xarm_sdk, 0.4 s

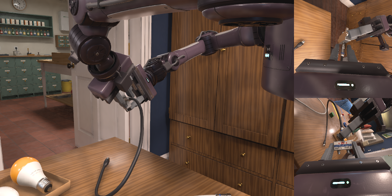R 535 -16 162, 34 90 -29, 49 9 86, 54. L 523 20 167, -20 -72 -67, -46 -53 71, 23. Base. Camera 402 631 294, 11 -97 -20, -99 -11 1
right.set_servo_cartesian([535.2, -16.3, 161.6, 108.5, -24.2, 151.5])
right.set_gripper_position(416)
left.set_servo_cartesian([522.8, 20.2, 167.0, 133.1, -12.9, -27.5])
left.set_gripper_position(175)
base.move(0.0, 0.0, 0.0)

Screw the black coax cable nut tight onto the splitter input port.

right.set_servo_cartesian([534.9, -16.4, 161.9, 108.4, -24.3, 151.5])
right.set_gripper_position(310)
left.set_servo_cartesian([523.0, 19.8, 164.7, 102.9, 6.7, -17.1])
base.move(0.2, -0.2, 0.0)
